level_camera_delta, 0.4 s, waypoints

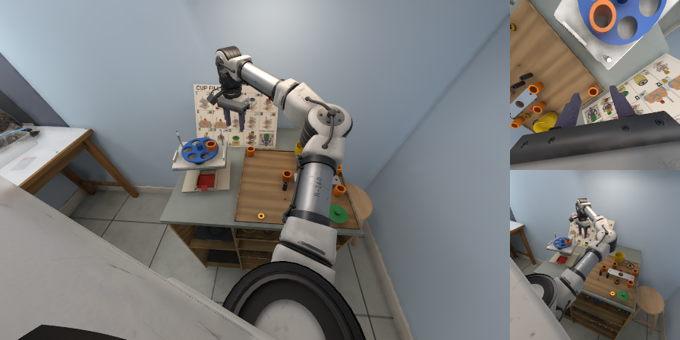R -79 382 586, 0 100 0, -87 0 50, 53. Base. Camera 1400, 0 74 67, 100 0 0

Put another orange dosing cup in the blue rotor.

R558642552501493500500 B500500500
